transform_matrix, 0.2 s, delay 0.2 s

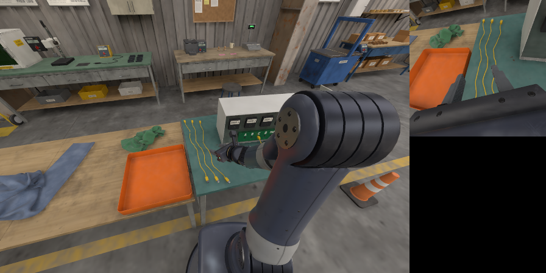R 479 92 219, 67 47 -57, 57 -82 0, 55. Base. Head 0 45. Camera 22 154 760, 71 0 -70, 0 -100 0
matrix: 0.469 0.572 0.673 0.479 0.326 -0.820 0.469 0.092 0.821 0.000 -0.571 0.219; gripper: 0.055
base: 0.000 0.000 0.000
head: -0.001 0.781

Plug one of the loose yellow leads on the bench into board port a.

matrix: 0.373 0.759 0.534 0.469 0.433 -0.651 0.623 0.100 0.821 -0.001 -0.571 0.209
head: 0.001 0.780
